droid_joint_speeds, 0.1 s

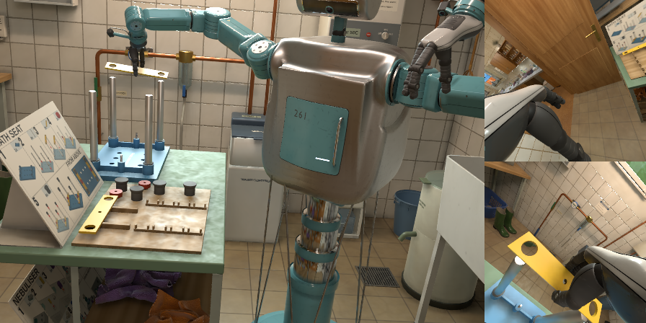R joints 56 117 -60 80 71 -99 106, 119 -775 316, -1 -1 -100, -77 -63 1, 27, tips 15 25 124, 21 69 125, 4 66 125. L joints 91 77 -30 117 99 -107 27, 354 360 474, 1 0 -100, -97 26 -1, 96, tips 15 12 123, 21 -106 124, 4 -106 125. Torso joints 351. Base. Camera 1266 641 610, -75 -58 -33, -63 77 8

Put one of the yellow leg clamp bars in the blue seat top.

[0.08, -0.07, 0.05, -0.31, 0.25, -0.04, -0.32, 0.88, 0.000, 0.000, 0.000, 0.000, 0.000, 0.000, 0.000, 0.000, 0.000, -0.01, 0.01, 0.00, 0.00, 0.00, 0.01, -0.01, 0.00, 0.000, 0.000, 0.000, 0.000, 0.000, 0.000, 0.000, 0.000, 0.000, 0.000, 0.000, 0.000, 0.00]
